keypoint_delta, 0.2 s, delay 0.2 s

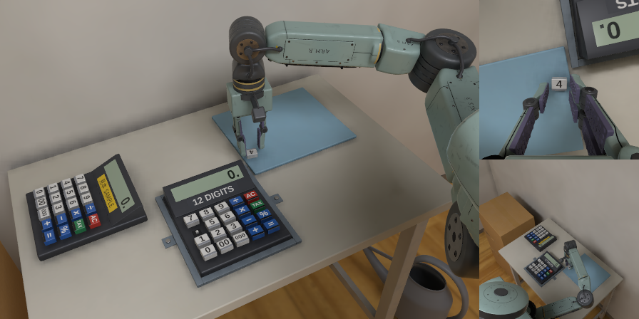R -3 642 769, 0 100 0, -97 0 -23, 31. Base. Camera 1510, -3 67 74, 100 4 0

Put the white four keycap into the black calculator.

R499512499496501499505501501 B500500500
